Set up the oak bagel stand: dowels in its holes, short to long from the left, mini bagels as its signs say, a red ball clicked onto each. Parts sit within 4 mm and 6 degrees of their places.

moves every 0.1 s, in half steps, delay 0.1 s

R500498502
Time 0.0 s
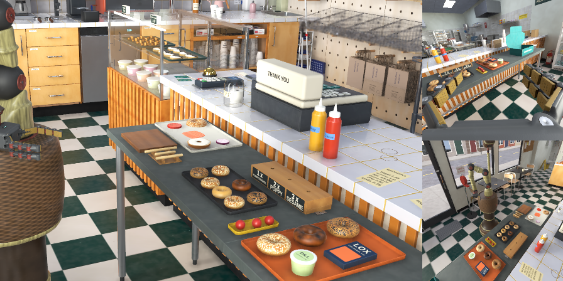C519 R387641634598507481481507402132e320532648

R500494502
R500486502e500488500
R502474504e500478498
R502464504e500466496
R502454502e500458502
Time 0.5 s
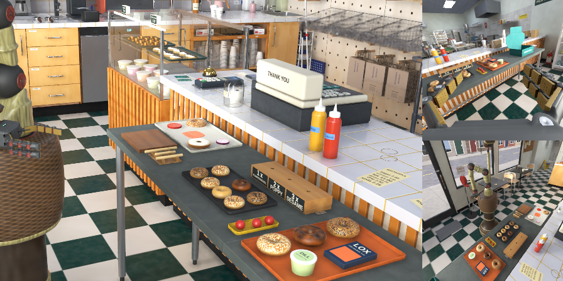C519 R387638634598507481481507402132e320528648

R500446502e501448510
R500446504e501448508
R500448504e500450504
R500450502e500454498
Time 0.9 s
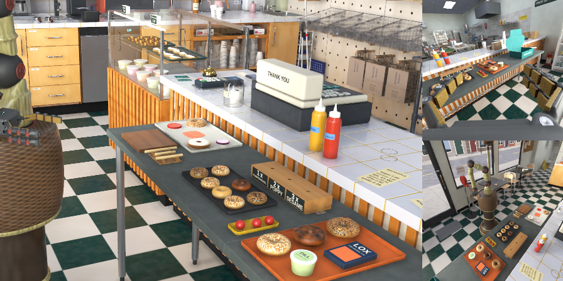C519 R387627635598507481481507402132e320517650

R500450502e500452500
R502454502e500456498
R502454504e500456500
R502456504e500460498
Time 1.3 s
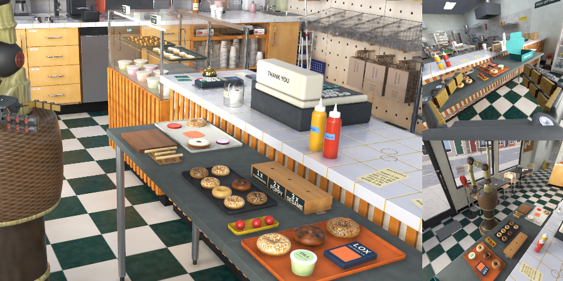C519 R387619634598507481481507402132e320510650

R502454504e500456500
R500456502e498460496
R500454502e498458498
R500454502e500458498
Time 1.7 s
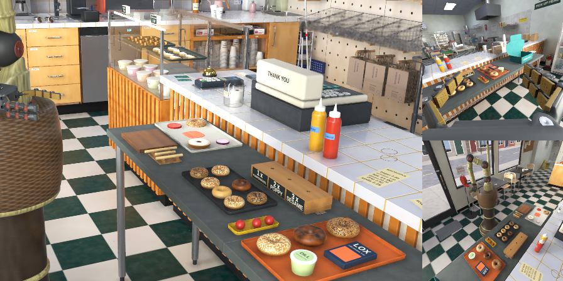C519 R387609634598507481481507402132e320499650

R502454504e500458500
R502454504e500458500
R502456504e500458500
R500458502e500460498
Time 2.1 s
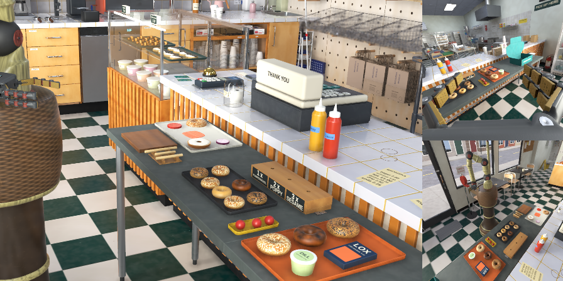C519 R387601634598507481481507402132e320493650

R500460504e498462498
R500460502e498462498
R502464504e499466494
R502474504e497476486
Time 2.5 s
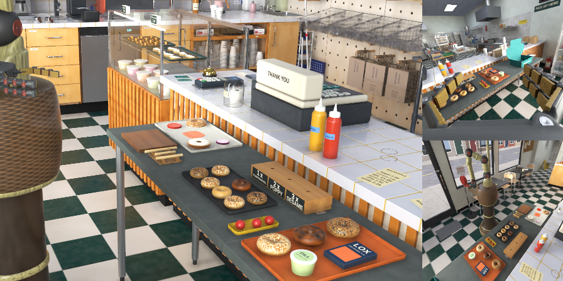C519 R387592634598507481481507402132e320483650

R502486504
hold
hold
hold
